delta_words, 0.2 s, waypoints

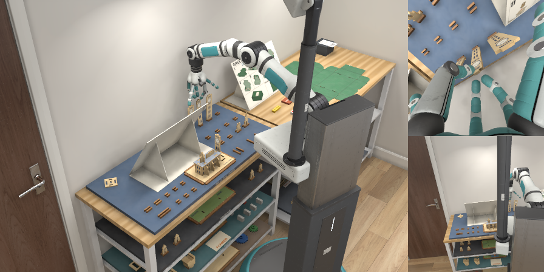R -41 1254 2133, 5 100 -4, -76 6 65, 20, tips 0 -18 146, 112 -36 129, 11 15 147, -10 14 147, -113 -37 129. Base. Camera 1461, -1 58 81, 100 1 0

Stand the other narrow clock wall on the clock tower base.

R left 3 down 17 away 2 tipnear 1 tipright 1 open 1t500500500i499500501m500500500r500500500l500500500
